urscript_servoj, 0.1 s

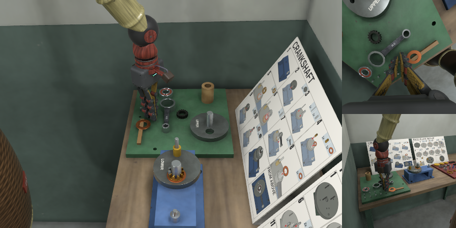R joints -13 27 36 86 -1 31 -110, 594 125 39, 1 -1 -100, -84 -54 0, 5. Torso joints 302. Camera 418 -713 743, 21 74 -64, 95 -31 -4
servoj([-0.2201, 0.4649, 0.6272, 1.4952, -0.0110, 0.5451, -1.9141])
rq_move(245)
set_torso([0.302])

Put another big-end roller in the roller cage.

servoj([-0.2206, 0.4473, 0.6217, 1.5039, -0.0107, 0.5590, -1.9139])
rq_move(255)
